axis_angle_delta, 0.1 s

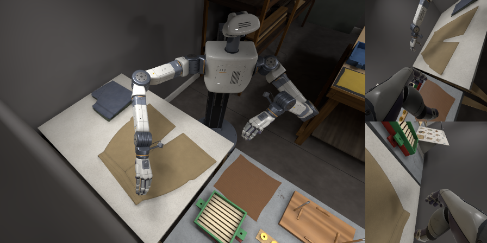R 743 -454 121, 40 -41 -82, 83 54 13, 79, tips 15 0 124, 20 94 127, 4 94 125, -12 95 121, -28 95 107. L 486 94 205, 20 -5 -98, -34 93 -11, 79, tips 15 0 124, 21 -94 127, 4 -94 125, -12 -95 121, -27 -92 108. Base. Camera 1073 -224 1061, -61 -4 -80, -4 100 -2

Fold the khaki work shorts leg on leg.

right position: 0.5 -0.6 -0.5; rotation: 0.27 0.96 0.12 1.4; gripper: 7.8; thumb: 0.0 0.2 0.0; index: 0.1 0.2 -0.1; middle: 0.0 -0.1 0.0; ring: 0.0 -0.1 0.0; little: 0.0 -0.1 0.1
left position: 0.9 -3.7 -1.4; rotation: 0.02 -0.18 -0.98 9.2; gripper: 7.8; thumb: 0.0 -0.2 0.0; index: 0.0 -0.3 -0.2; middle: 0.0 0.1 0.0; ring: 0.0 0.2 0.0; little: 0.0 -0.2 -0.1
base: 0.0 0.0 0.0
